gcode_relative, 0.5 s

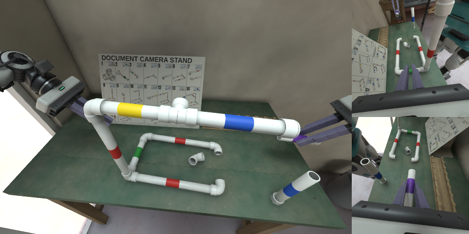R 362 -473 162, 20 58 -79, 94 -33 0, 26. L 510 158 201, -24 -68 -69, -94 34 0, 12. Base. Head -10 44. Camera 151 -14 538, 71 -12 -69, -17 -98 0

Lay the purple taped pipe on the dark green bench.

T1 G91 G1 X-18.0 Y-42.7 Z-97.7 A-0.2 B0.3 C-0.8 S0.0
T2 G91 G1 X41.2 Y-11.0 Z-63.5 A19.3 B-6.8 C-1.2 S11.9
